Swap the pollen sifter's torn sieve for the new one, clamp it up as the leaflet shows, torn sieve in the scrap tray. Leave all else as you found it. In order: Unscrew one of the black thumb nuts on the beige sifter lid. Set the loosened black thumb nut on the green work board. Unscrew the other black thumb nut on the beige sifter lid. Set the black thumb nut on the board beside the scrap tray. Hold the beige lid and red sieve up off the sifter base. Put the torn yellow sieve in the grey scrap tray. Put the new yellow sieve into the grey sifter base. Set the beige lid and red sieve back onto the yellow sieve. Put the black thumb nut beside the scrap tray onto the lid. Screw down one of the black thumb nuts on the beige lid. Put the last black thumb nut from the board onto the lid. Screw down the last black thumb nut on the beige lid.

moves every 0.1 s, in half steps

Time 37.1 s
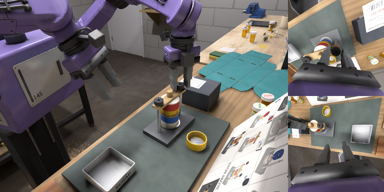C532 R477563357542591505459523412040e389507300 L525578384500600500598500520035e476513451

L500500500500640500500e531534525
L500500500500640500500
L500500500500640500500
L500500500500640500500e529540521
L500500500500642500500
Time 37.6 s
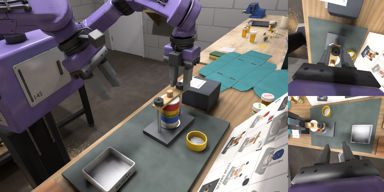C532 R477563357542591505459524412040e389506300 L525578384499600500571500430035e482520456

L500500502500618500500
L500500502498576500500
L500500500
hold
L500500500500502500484
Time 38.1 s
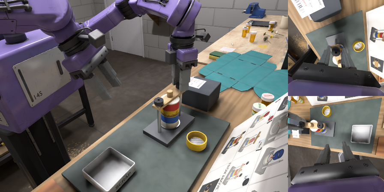C532 R477563357542591505459523412040e390506300 L525578384500600500535500406035e485524458

L500500500
hold
hold
L500500500500476500500
L500500500500434500492
L500500500500394500500e480472489
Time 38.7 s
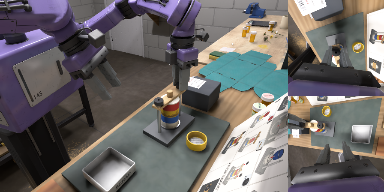C532 R477563357542591505459523412040e390506300 L525578384500600499545500411026e484523458

L500500500502372500500
L500500500502364500500
L500500500502360500500e473464481
L500500500502360500500
L500500500500360500500
